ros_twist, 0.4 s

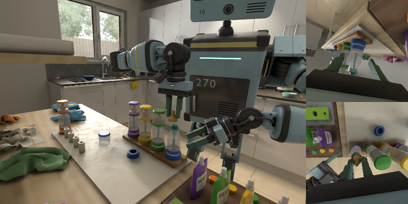R 395 -86 196, 1 1 -100, -3 -100 -1, 25. L 371 -23 101, 28 -81 -51, 95 33 0, 72. Base. Camera 907 128 380, -83 -49 -25, -51 86 3

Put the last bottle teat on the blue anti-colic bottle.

right_twist: {linear: {x: -0.016, y: 0.012, z: -0.003}, angular: {x: -0.01, y: 0.00, z: 0.05}}
right_gripper: {position: 0.025}
left_twist: {linear: {x: 0.000, y: 0.000, z: 0.000}, angular: {x: 0.00, y: 0.00, z: 0.00}}
left_gripper: {position: 0.072}
cmd_vel: {linear: {x: 0.000, y: 0.000}, angular: {z: 0.000}}
